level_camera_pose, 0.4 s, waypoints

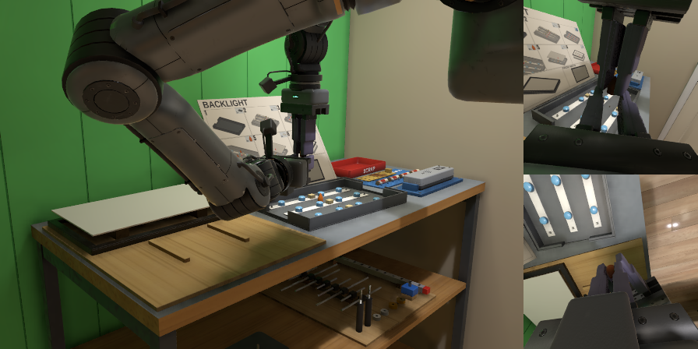R 87 159 940, 0 100 0, 62 0 -78, 12. L 85 186 935, 45 0 89, 89 0 -45, 24. Base. Camera 342, 0 22 97, 100 0 0
R522540485500600500562500422012 L521547484545500589589500455024 B500500500

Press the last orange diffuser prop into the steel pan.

R524539489500600500562500422000 L520547481
